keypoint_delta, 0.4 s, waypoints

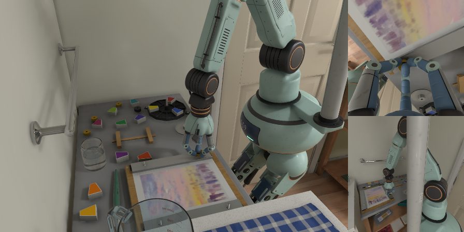R 80 561 704, 0 100 0, -75 0 66, 8, tips 0 -19 145, 12 4 144, 3 -3 132. Base. Camera 1425, 0 51 86, 100 0 0

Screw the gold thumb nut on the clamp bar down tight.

R500502506506500493496501506t500530481i467483471m507497498
